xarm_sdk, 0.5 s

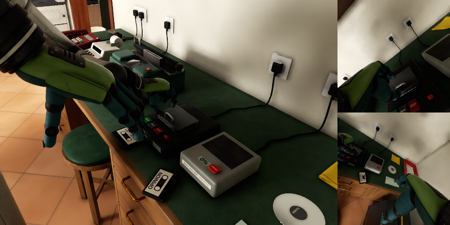R 439 -130 326, 0 0 -100, 90 43 0, 96, tips 15 -12 123, 21 106 124, 4 106 125, -13 107 122, -28 104 102. L 499 288 112, 26 23 -94, -71 -61 -34, 19, tips 15 -23 124, 15 -70 125, 6 -43 74, -10 -40 66, -21 -39 60. Camera 574 -406 548, -8 83 -54, 99 11 2
right.set_servo_cartesian([439.4, -129.9, 326.1, -179.8, -0.1, 115.3])
right.set_gripper_position(850)
right.move_thumb(14.9, -12.0, 123.1)
right.move_index(21.1, 105.6, 124.2)
right.move_middle(3.9, 106.3, 125.3)
right.move_ring(-12.6, 106.7, 121.6)
right.move_little(-28.2, 104.4, 102.2)
left.set_servo_cartesian([498.6, 287.5, 112.2, -160.1, 0.2, -49.3])
left.set_gripper_position(165)
left.move_thumb(15.0, -23.0, 124.5)
left.move_index(15.1, -70.1, 125.5)
left.move_middle(6.1, -43.3, 74.3)
left.move_ring(-9.7, -40.1, 66.4)
left.move_little(-21.3, -39.0, 59.8)

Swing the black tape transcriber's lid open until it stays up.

right.set_servo_cartesian([439.4, -129.7, 326.2, -179.8, -0.1, 115.3])
left.set_servo_cartesian([504.7, 295.2, 84.0, -159.8, 0.6, -49.3])
left.set_gripper_position(63)
left.move_thumb(15.1, -31.5, 123.5)
left.move_index(15.3, -59.6, 124.6)
left.move_middle(6.1, -43.3, 73.3)
left.move_ring(-9.7, -40.1, 65.4)
left.move_little(-20.9, -38.3, 59.4)
